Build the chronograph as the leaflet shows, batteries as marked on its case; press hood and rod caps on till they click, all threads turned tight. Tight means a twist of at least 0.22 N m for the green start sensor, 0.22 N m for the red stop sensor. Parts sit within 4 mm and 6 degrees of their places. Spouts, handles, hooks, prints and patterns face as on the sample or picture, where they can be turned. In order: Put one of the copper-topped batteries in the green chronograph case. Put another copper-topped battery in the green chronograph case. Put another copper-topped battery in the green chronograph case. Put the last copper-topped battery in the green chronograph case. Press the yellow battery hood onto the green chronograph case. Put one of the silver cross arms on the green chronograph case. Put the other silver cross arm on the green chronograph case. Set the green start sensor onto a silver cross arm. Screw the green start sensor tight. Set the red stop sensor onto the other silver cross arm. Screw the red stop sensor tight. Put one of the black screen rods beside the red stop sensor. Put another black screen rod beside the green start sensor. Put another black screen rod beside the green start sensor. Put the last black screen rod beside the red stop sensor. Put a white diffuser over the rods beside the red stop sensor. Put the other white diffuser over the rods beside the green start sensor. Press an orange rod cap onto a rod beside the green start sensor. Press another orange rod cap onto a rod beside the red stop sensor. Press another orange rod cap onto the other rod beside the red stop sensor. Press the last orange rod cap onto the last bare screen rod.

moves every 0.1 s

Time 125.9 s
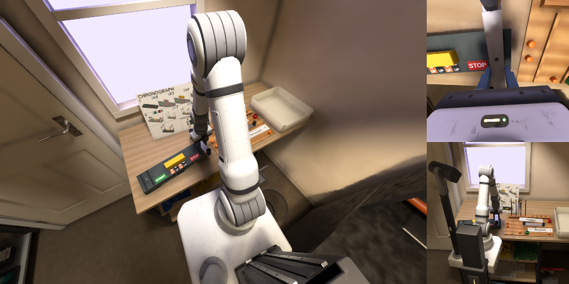C553 R485668368499600499580501560030e501527328 E477554

R500506500
R499503500
R500501500
hold
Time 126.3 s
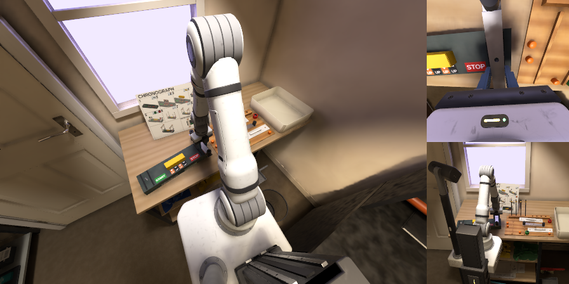C553 R485670368499600499580501560030e500528330 E477554

hold
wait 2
R499503499501501500500
R498508497
R498511497
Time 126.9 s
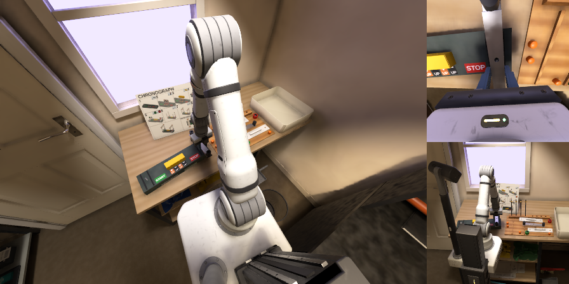C553 R485672368499600500581501559030e499529331 E477554

R499511499
R500511500
R500511500
R500510500
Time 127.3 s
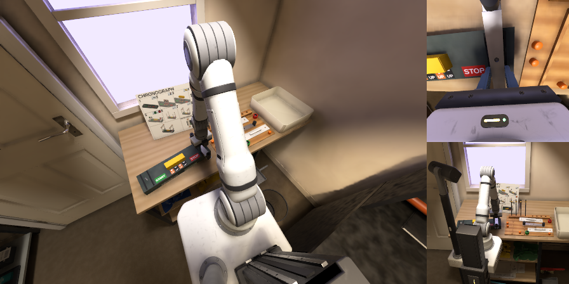C553 R485677367499600500581501559030e498532335 E477554

R500508500
R500505500
hold
R500501500500500500500
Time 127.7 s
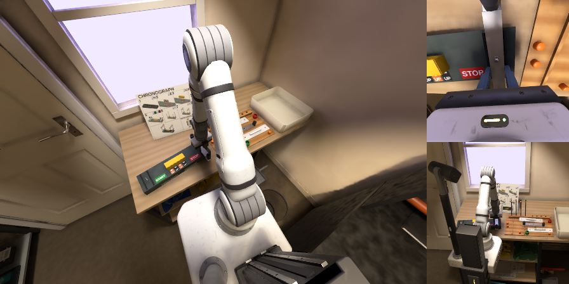C553 R485679368500600500581500559030e497534337 E477554

hold
hold
R500502500500500500513
hold
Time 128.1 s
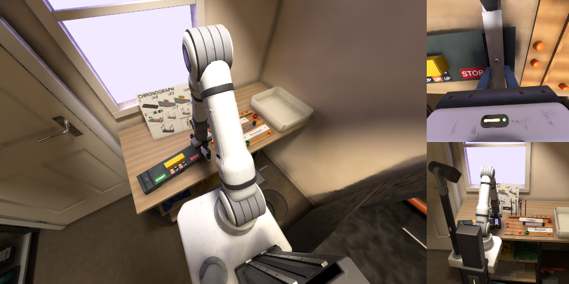C553 R485679368500600500581500559030e497534337 E477554

hold
hold
hold
hold
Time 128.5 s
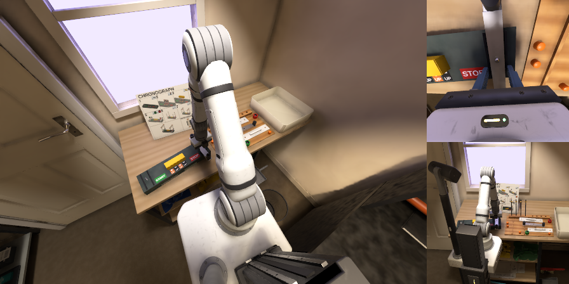C553 R485679368500600500581500559042e497534337 E477554

R501500500
R501493500
R501485501500499500503
R506478504500497500500
